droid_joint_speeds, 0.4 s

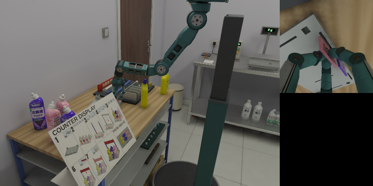R joints -15 25 70 -26 -76 -115, 544 103 79, -4 17 -99, -69 71 15, 1, tips 0 -7 150, 11 6 152, -5 3 152. Torso joints 838. Base. Camera -140 1268 718, 37 -84 -41, -91 -41 2

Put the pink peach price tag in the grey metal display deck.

[0.01, 0.01, -0.04, 0.01, 0.01, 0.01, 0.89, 0.000, 0.000, 0.000, 0.000, 0.000, 0.000, 0.000, 0.000, 0.000, 0.000, 0.000, 0.000, 0.000]
